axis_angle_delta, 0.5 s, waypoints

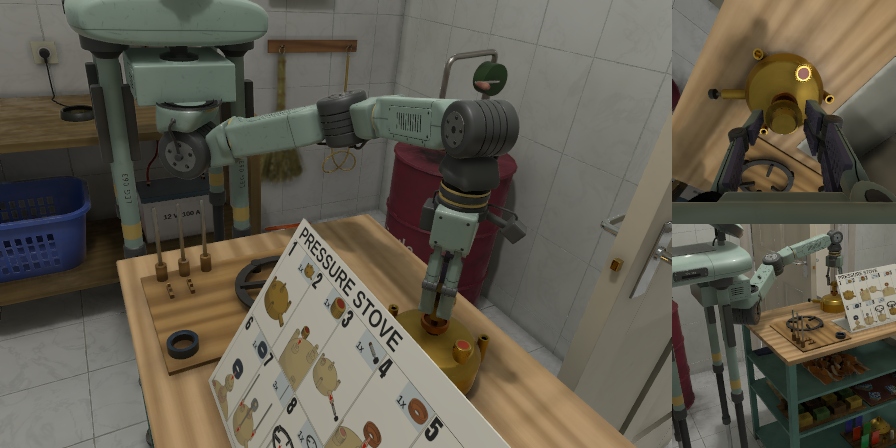R 821 220 154, 0 0 -100, 63 -78 0, 53. Base. Camera 1225 -196 563, -76 43 -49, 46 89 7

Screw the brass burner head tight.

position: 0.0 0.0 0.0; rotation: 0.00 -0.01 1.00 61.1
base: 0.0 0.0 0.0
